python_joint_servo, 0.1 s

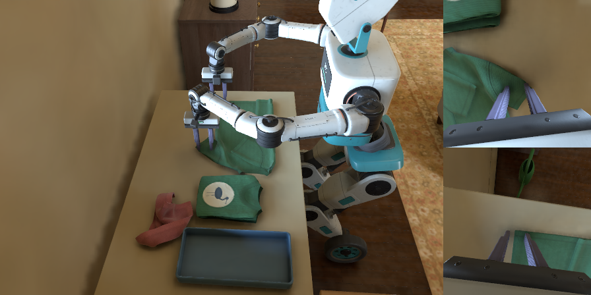R joints 88 24 -87 70 87 -91 -44, 563 -149 768, 0 -1 -100, -100 0 0, 40. L joints 89 18 -89 58 88 -90 -49, 594 141 767, 0 0 -100, 100 1 0, 40. Torso joints 207. Base. Camera 394 1130 1790, 9 -69 -72, -100 -9 -5
right.servo_j([1.533, 0.422, -1.522, 1.230, 1.522, -1.594, -0.769])
right.gripper.move(0.040)
left.servo_j([1.548, 0.315, -1.547, 1.016, 1.540, -1.572, -0.860])
left.gripper.move(0.040)
torso.move(0.207)
base.move(0.000, 0.000, 0.000)

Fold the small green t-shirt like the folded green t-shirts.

right.servo_j([1.530, 0.421, -1.523, 1.228, 1.520, -1.592, -0.770])
left.servo_j([1.543, 0.314, -1.548, 1.013, 1.537, -1.567, -0.862])
